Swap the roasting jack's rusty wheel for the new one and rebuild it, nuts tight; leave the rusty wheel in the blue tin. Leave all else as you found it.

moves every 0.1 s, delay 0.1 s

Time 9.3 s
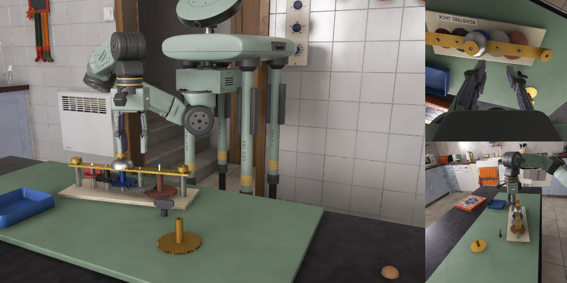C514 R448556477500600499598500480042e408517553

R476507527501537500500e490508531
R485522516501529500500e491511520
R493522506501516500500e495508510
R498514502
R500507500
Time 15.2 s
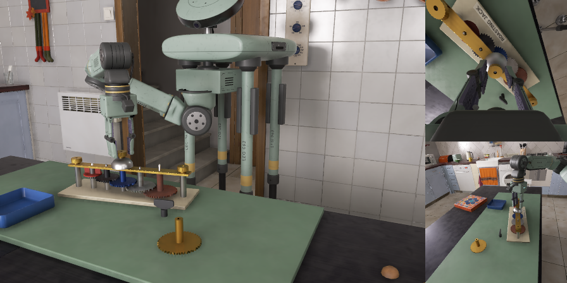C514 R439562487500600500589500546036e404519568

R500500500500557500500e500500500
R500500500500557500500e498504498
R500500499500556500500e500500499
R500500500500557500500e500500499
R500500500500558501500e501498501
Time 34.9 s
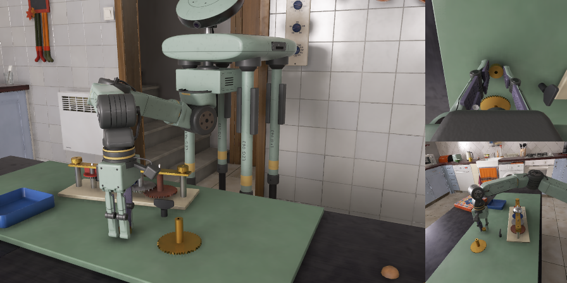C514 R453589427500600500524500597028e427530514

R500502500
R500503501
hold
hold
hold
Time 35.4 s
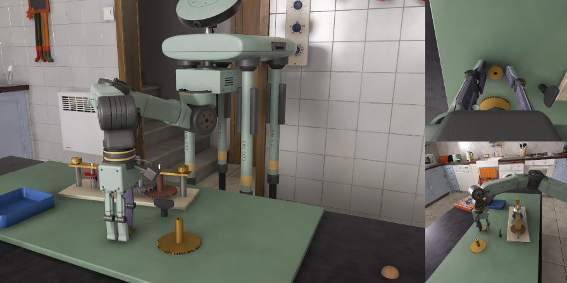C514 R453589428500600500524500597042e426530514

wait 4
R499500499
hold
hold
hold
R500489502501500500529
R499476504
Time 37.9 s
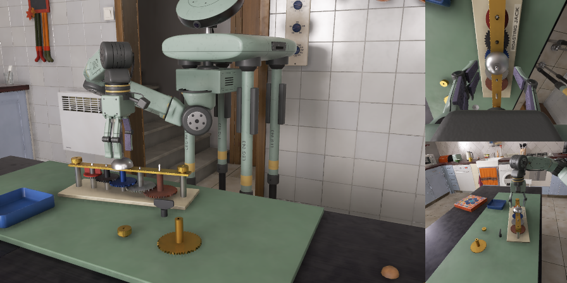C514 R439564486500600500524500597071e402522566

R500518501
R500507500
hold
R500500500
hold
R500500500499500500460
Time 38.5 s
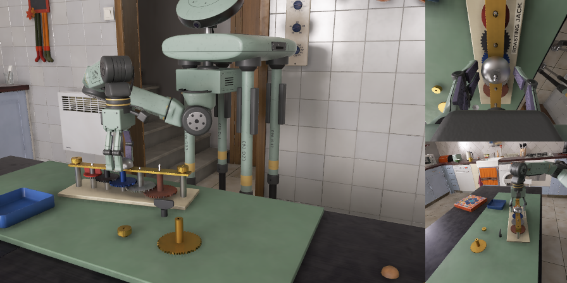C514 R438571487500600501524500597071e401526567

R500500500499499500460
R500500500500499500460
R500500500500500500460
R500500500500500500460
R500500500500500500490
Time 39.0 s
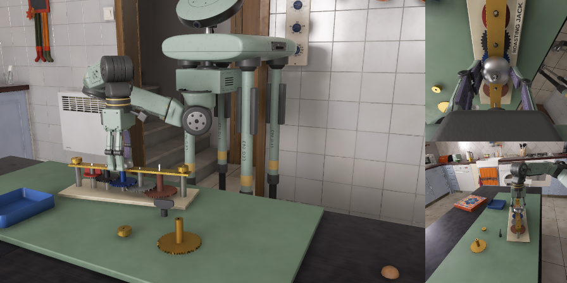C514 R439571487500600500524500597058e401527567

R500500500500500500490
R500500500500500500490
hold
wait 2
R500488500
R500476500
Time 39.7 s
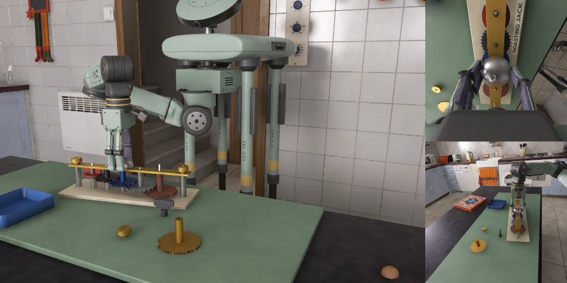C514 R438570487500600500524500597057e401527567

R500465500
R502461498
R515468489
R529479479
R540494470
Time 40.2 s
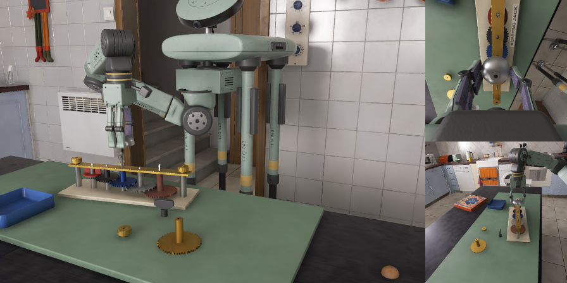C514 R443554484500600500524500597057e404519564

R544505468
R545512466e515502453
R545514466e515511450
R546517466e518511451
R544519468
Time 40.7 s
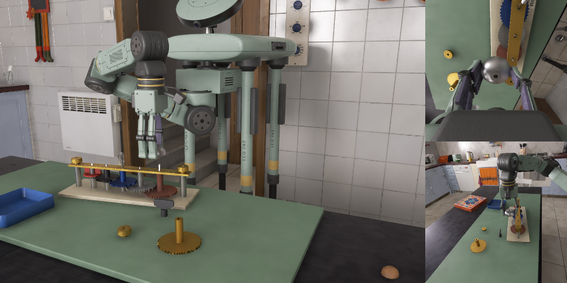C514 R466558467500600501524499597057e413517540

R543524469
R539529471
R534537474
R529543478
R520546485
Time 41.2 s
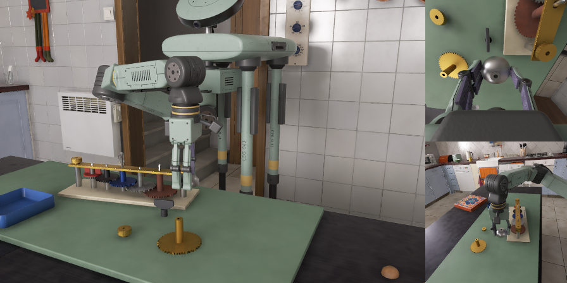C514 R487573452500600501524500597057e425522519

R512544491
R504532496
R501519499
R500507501
hold
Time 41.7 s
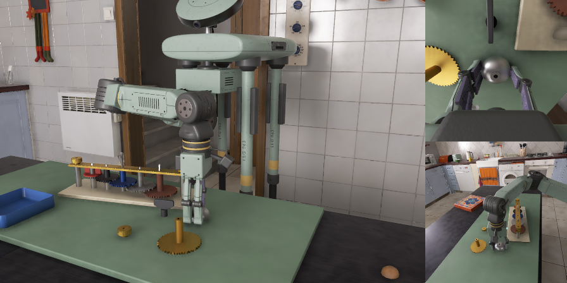C514 R492590449500600500524500597057e428530513

hold
hold
R500500500500501500514
hold
hold
hold
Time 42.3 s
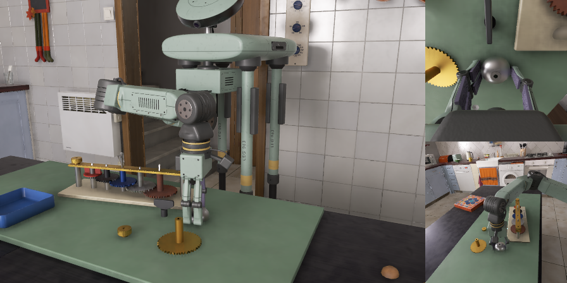C514 R491590449500600500524500597064e427530513

hold
hold
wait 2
R500488500500511500470
R499474501500523500500
R498459506500534500500e501484507
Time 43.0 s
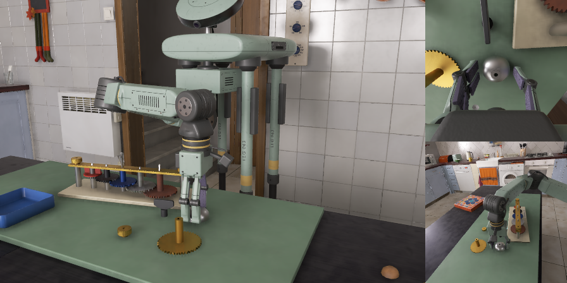C514 R491587449500600500534500594068e428529513

R495452513500541500500e498482512
R491453524500545500500e491481520
R487460535501546500500e484484527
R484471543501545500500e479489532
R482482547501544500500e475495536
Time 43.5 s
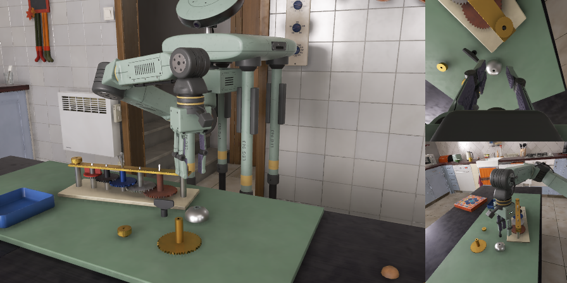C514 R487565461500600499590500544041e424520521

R485501541501538500500e478498533
R489518530501530500500e482502526
R494522515501516500500e490503514
R498516506e495504505
R500508501
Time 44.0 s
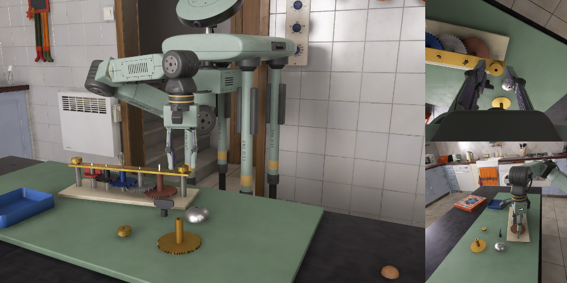C514 R481568476500600499600500494041e414519536

R500503500500500500500
hold
hold
R500500500500500500460
hold
hold
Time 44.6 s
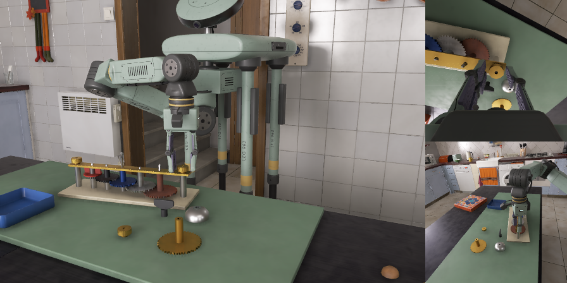C514 R481569476500600500600500494039e414519536

hold
hold
hold
hold
R500500500500476500500
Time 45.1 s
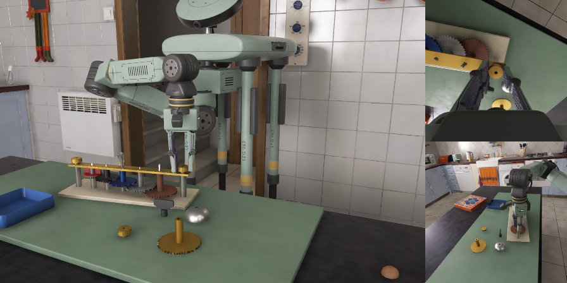C514 R481569476500600500600500494028e414519536

R500499500500453500500
R500499500500444500500
R500499500500443500505
R500499500500445500500e499511494
R500499500500446500500e500506496
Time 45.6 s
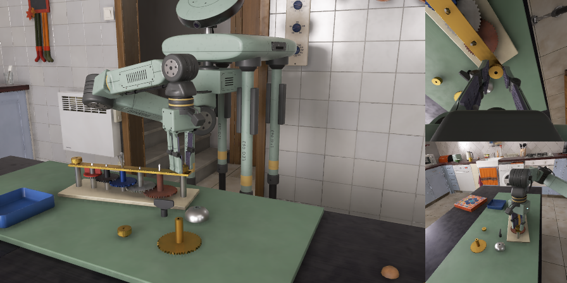C514 R481569476500600500571500570028e412529532

R500499500500447500500e501497500
R500499500500447500500e501500499
R500499500500448500500e501497501
R500499500500447500500e501500499
R500499500500447500500e501496501
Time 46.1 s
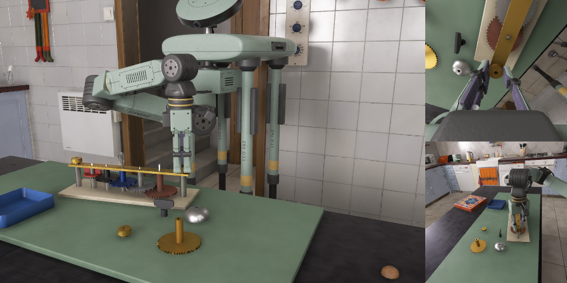C514 R481569476500600500482500598028e412529531

R500499500500448500500
R500499500500448500500e500502499
R500499501500447500500e500500500
R500499501500448500500e500498501
R500499501500447500500e500500500
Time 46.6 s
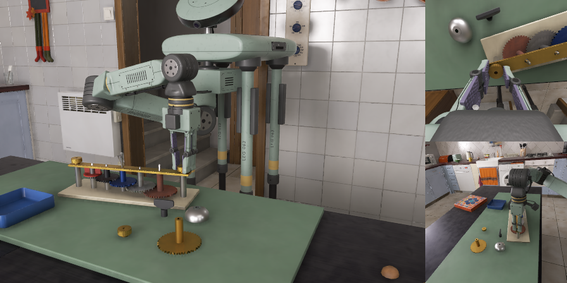C514 R481569476500600500409500543028e412530531

R500499501500447500500e501498500
R500499501500447500500e500500500
R500499501500446500500
R500499501500451500500
R500499501500468500500
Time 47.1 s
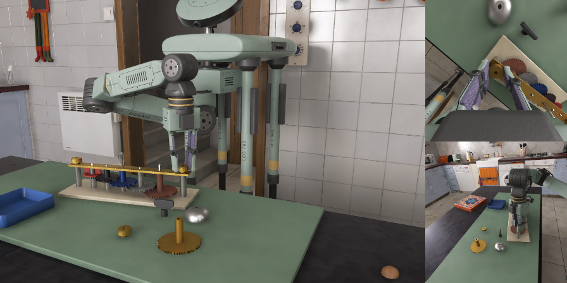C514 R481569476500600500413500450028e412531530

R500499501500487501500
hold
hold
R500499501500524500510
R500499501500547500508e501479510
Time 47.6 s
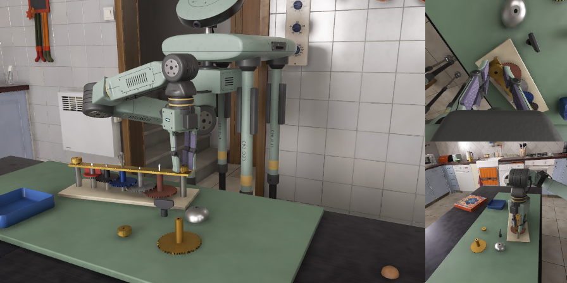C514 R481569476500600500423500436028e412535529

R500499501500557500500
R500500500500558500500
R499501500501557500500
R500500500501557500500e504483507
R500499500500558500500e502489506
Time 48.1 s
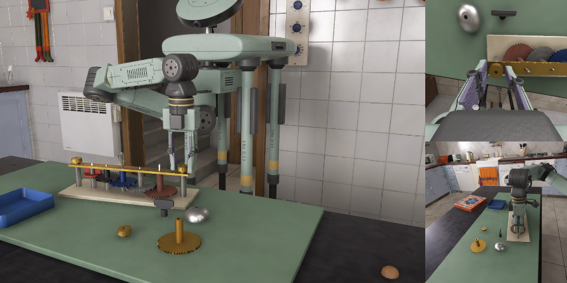C514 R481569476500600500405500533036e413524534

R500500500500558500500e500499501
R500500500500558500500e499500501
R500500500500557500500e499501500
R500500500500558500500e499502500
R500500500500558500500e500500501
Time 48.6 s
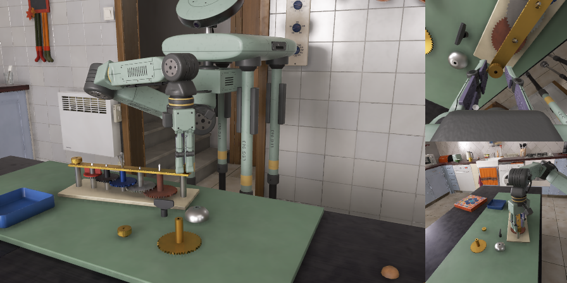C514 R481569476500600500481500598036e414521535

R500500500500558500500e500502499
R500500500500558500500e500500500
R501500500500558500500e500501499
R500500500500558500500e501496502
R500500500500557500500e501498501
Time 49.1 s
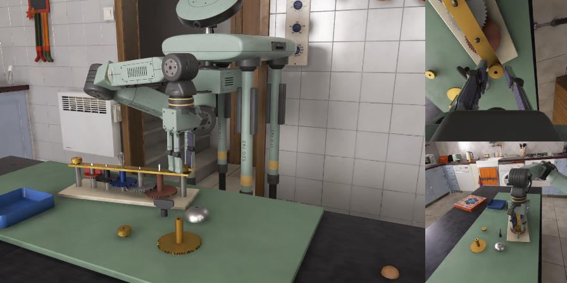C514 R481569476500600500576500565036e414521535

R500500500500557500500e500501499
R500500500500558500500e500499500
R500500500500558500500e500501499
R500500500500558500500e501499500
R500500499500557500500e501500499
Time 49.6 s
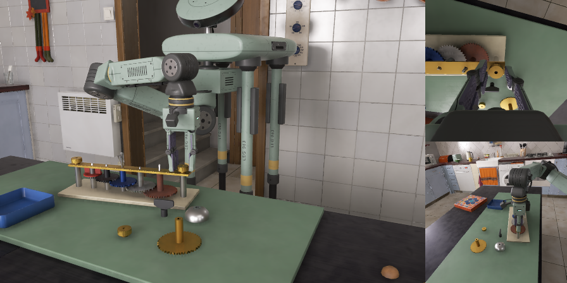C514 R481569476500600500594500467036e414521535

R500500500500557500500e500502498
R500500500500557500500e500500500
R500500500500558500500e500502499
R500500500500558500500e502495502
R500500500500557500500
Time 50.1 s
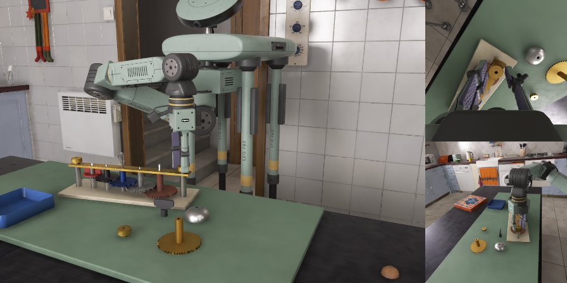C514 R481569476500600500519500402036e414521535

R499500500500550500487e502493503
R500499500500511500500e496514493
R500500500501469500500
R500500500500447500500
R501500500500443500500e496526488
